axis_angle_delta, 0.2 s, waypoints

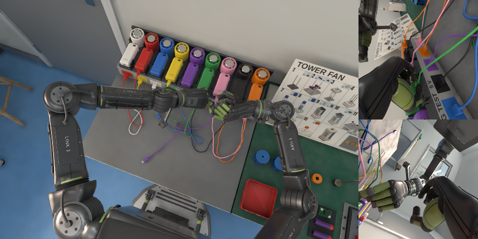R 519 -2 221, 39 92 -3, -92 39 0, 10, tips 18 29 107, 18 65 108, 7 43 74, -10 40 66, -22 39 59. L 573 50 94, 73 -2 -69, 0 100 -3, 2, tips 18 -34 106, 18 -58 108, 7 -45 62, -11 -43 56, -22 -41 51. Base. Camera 176 1 951, 30 10 -95, 35 -94 1

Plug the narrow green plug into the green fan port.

right position: 0.0 0.0 0.0; rotation: -0.22 0.27 -0.94 0.2; gripper: 0.9; thumb: 0.0 0.0 0.0; index: 0.0 -0.1 0.0; middle: 0.0 0.0 0.0; ring: 0.0 0.0 0.0; little: 0.0 0.1 0.0
left position: 0.2 0.1 0.0; rotation: -0.27 -0.86 0.44 0.2; gripper: 0.1; thumb: 0.1 -1.1 -0.6; index: 0.2 1.1 -0.7; middle: 0.0 0.0 0.0; ring: 0.0 0.0 0.0; little: 0.1 0.1 0.1
base: 0.0 0.1 0.0
